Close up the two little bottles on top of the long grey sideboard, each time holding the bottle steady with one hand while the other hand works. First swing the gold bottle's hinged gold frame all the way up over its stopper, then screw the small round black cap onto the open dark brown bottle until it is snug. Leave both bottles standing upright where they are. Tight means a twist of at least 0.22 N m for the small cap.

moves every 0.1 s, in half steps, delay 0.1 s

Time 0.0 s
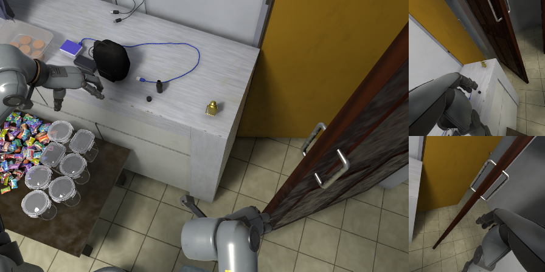C564 R530714295500600499590500543096t517487622i529606624m506607625r482607621e517676196 L425715381500600499409499458096t517513622i529394623m506393625r482393621e348725334

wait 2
Lr501511502
Lr504542495
Lr505563468
Lr504553450
R500500500 Lr501526455
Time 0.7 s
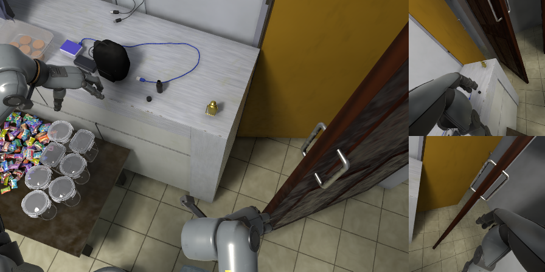C564 R530714295500600500590500543096t517487622i529606624m506607625r482607621e517676196 L425715381500600499409499458096t517513622i529394623m506393625r486435615e348725334

hold
Lr500501493
Lr500500495
Lr500499496
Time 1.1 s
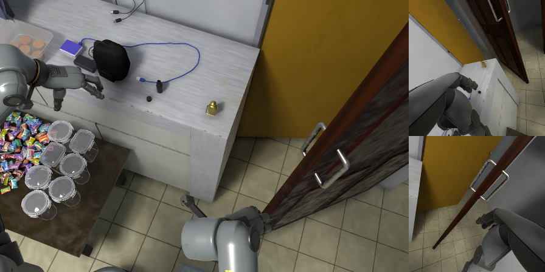C564 R530714295500600499590500543096t517487622i529606624m506607625r482607621e517676196 L425715381500600499409499458096t517513622i529394623m506393625r487461570e348725334

Rr501490501
Rr504458495
Rr505437468
Rr504447448
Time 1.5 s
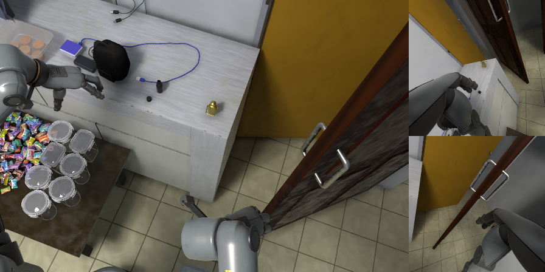C564 R530714295500600499590500543096t517487622i529606624m506607625r483593622e517676196 L425715381500600499409499458096t517513622i529394623m506393625r487460567e348725334

Rr501475453
Rr500495475
Rr500500492
Rr500500497
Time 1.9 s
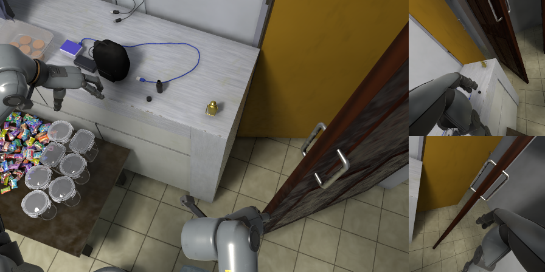C564 R530714295500600499590500543096t517487622i529606624m506607625r487540569e517676196 L425715381500600499409499458096t517513622i529394623m506393625r487460567e348725334

L510504502499500498500t500494502i499506501m500506500
L524512509495498494500t500489502i499511501m500512500
L548524519491494487500t500488502i499511501m500512500
L573536529486492481500t500488500i499512500m500512500
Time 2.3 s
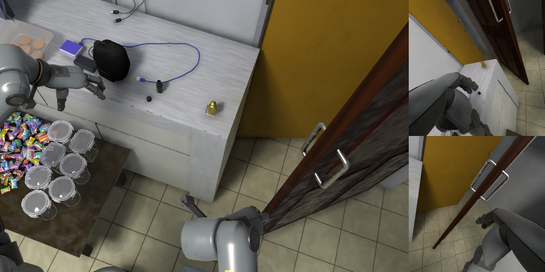C564 R530714295500600500590500543096t517487622i529606624m506607625r487540567e517676196 L429717383503600497410501456087t517505624i528403625m506401625r487460567e350726335

L591546537482492476500t500490500i499512500m500512500
L599550540481490472500t500491500i499511500m500512500
L601552539481490472500t500489500i499509500m500511500
L601554539481490472500i500505500m500505500
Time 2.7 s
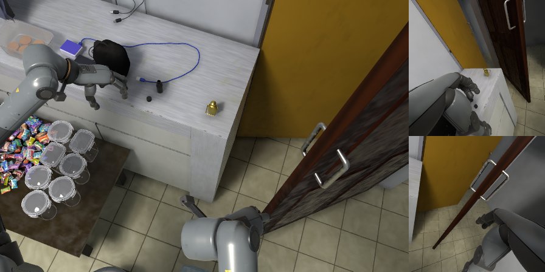C564 R530714295500600499590500543096t517487622i529606624m506607625r487540567e517676196 L449727390521596483414510450060t517493624i527416625m506416625r487460567e360730339

L601554539481488472500t500498500i500503500m500504500
L601554539479488470500t500498500
L601554539479490470500t500496499i500503499m500503499
L602554538481490472500t501481497i499510499m500510498r500500497
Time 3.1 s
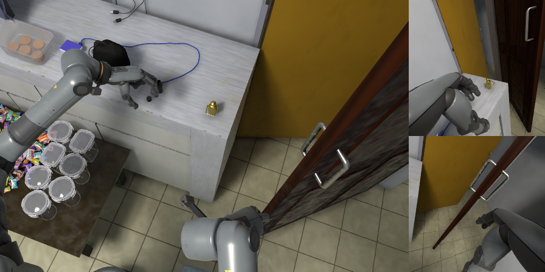C564 R530714295500600500590500543096t517487622i529606624m506607625r487540567e517676196 L472738398541586470421518441050t517487624i527420625m506421625r487460567e374736341

L602554538481488472500t500498500i500502500m500501500r500501500
L602554538481488472500t500504501i500497501m500497501r500500501
L601554536482488473500t499509501
L597552535482488473500i500497500
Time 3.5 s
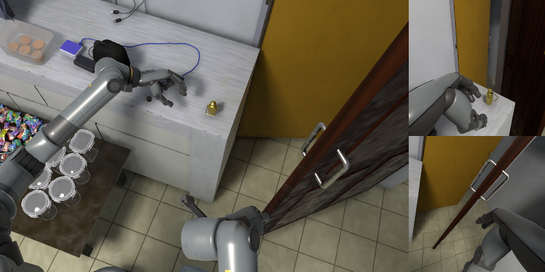C564 R530714295500600499590500543096t517487622i529606624m506607625r487540567e517676196 L495749406560571462430523432044t517483624i526423625m506422624r487460567e394740342

L579542526484492479500
L556530518490494485500
L529516509495494491500
L511504504
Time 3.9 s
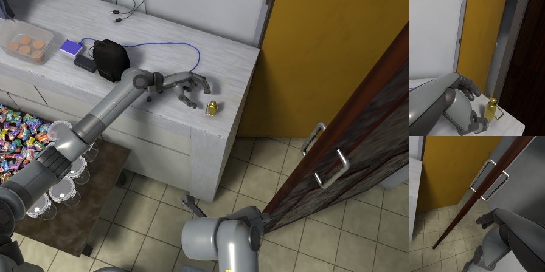C564 R530714295500600499590500543096t517487622i529606624m506607625r487540567e517676196 L510757411570558459437524426048t517485624i526421625m506421625r487460567e407738342

hold
hold
L500502500t500498500i500501500m500501500
L503504497t500497500
